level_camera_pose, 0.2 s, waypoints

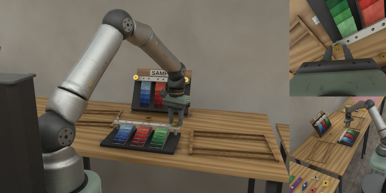R 128 460 1177, 1 100 0, -78 0 62, 35. Base. Camera 533, 0 28 96, 100 1 0
R532615544501600500422500562035 B500500500

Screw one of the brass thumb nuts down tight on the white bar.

R532615544500600500401500516035
